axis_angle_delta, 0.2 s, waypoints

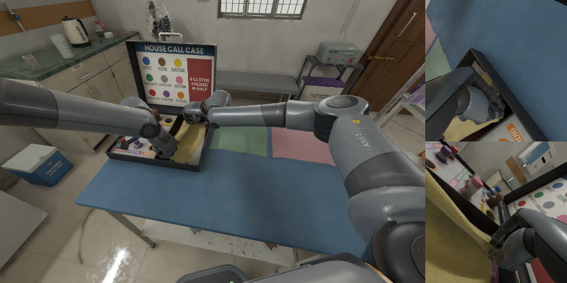R 728 -34 48, 33 10 -94, 56 78 28, 0, tips 17 40 122, 24 55 125, 6 52 123, -14 43 56. L 547 97 47, 36 31 -88, 29 86 43, 0, tips 16 -40 124, 24 -48 124, 6 -50 126, -14 -43 56. Base. Head -11 46. Camera 129 -16 519, 68 -14 -72, -20 -98 0

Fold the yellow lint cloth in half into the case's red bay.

right position: 0.0 0.0 0.0; rotation: -0.95 0.29 -0.11 0.7; thumb: 0.1 1.1 -0.4; index: -0.1 -0.8 -0.3; middle: 0.0 -0.5 -0.3; ring: 0.0 -0.1 0.1
left position: -0.6 -1.6 -0.2; rotation: -0.93 0.37 -0.01 2.7; gripper: 0.1; thumb: 0.3 -1.9 -0.7; index: -0.1 0.9 -0.4; middle: 0.0 1.0 -0.6; ring: 0.0 0.0 0.0
base: 0.0 0.0 0.0
head: 0.3 0.1
